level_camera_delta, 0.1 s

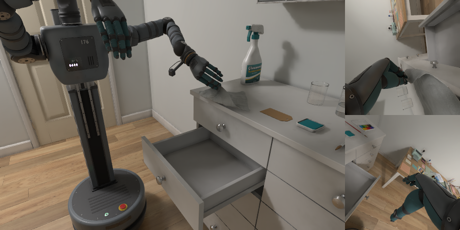R -149 100 621, 0 100 0, 49 0 -87, 96, tips 15 -12 123, 21 106 124, 4 106 125, -13 107 122, -28 104 102. L 160 278 818, 80 59 -15, 15 4 99, 0, tips 15 -42 126, 21 -54 127, 4 -49 127, -13 -47 122, -28 -49 110. Camera 1196, -2 44 90, 100 3 0

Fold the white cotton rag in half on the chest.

R500500500500500500500 L505501518486488503501t500490498i500508497m500503497r500499500l500500500
